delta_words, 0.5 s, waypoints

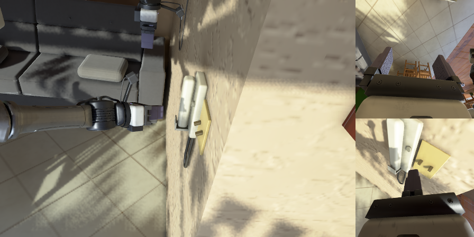R -1 457 619, 84 20 50, 54 -43 -72, 0. L -60 341 879, 0 100 0, 3 0 -100, 94. Camera 1773, 7 61 79, 99 -12 0

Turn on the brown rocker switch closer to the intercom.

R right 42 down 51 away 29 tipaway 24 cw 24 tipright 2 L right 0
